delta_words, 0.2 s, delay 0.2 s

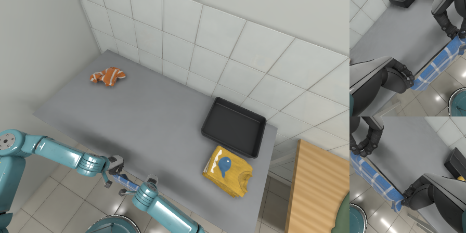R -65 820 48, -17 93 -34, 34 38 86, 0, tips 14 38 125, 22 50 126, 5 50 125. L -225 820 128, -17 93 -34, -49 -37 -79, 0, tips 16 -44 122, 25 -54 125, 4 -53 124. Base. Camera 1692, 6 88 47, 100 -7 0

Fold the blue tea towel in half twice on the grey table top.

R right 20 down 11 away 41 tipaway 1t504530487i497480490m500491495 L right 21 down 10 away 41 tipaway 1t502479490i494515493m501508496
